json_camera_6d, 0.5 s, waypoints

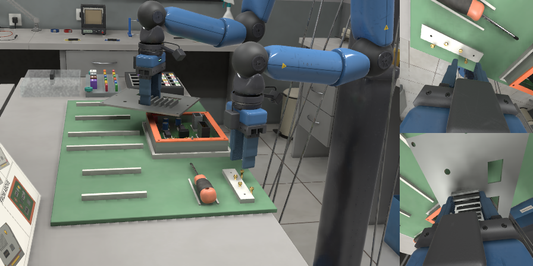R -136 -98 1367, -5 94 34, 30 -31 90, 60. L 95 57 1107, -5 94 33, -45 -32 83, 41. Base. Camera 1342, 5 -94 -34
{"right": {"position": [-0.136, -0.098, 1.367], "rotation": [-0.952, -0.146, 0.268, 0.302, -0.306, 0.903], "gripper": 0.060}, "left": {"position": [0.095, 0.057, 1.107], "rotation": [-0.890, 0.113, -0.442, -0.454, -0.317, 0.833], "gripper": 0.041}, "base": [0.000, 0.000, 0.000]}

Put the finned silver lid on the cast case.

{"right": {"position": [-0.091, -0.082, 1.326], "rotation": [-0.609, -0.297, 0.736, 0.792, -0.167, 0.588], "gripper": 0.050}, "left": {"position": [0.096, 0.057, 1.106], "rotation": [-0.890, 0.113, -0.442, -0.454, -0.317, 0.833], "gripper": 0.041}, "base": [0.000, 0.000, 0.000]}
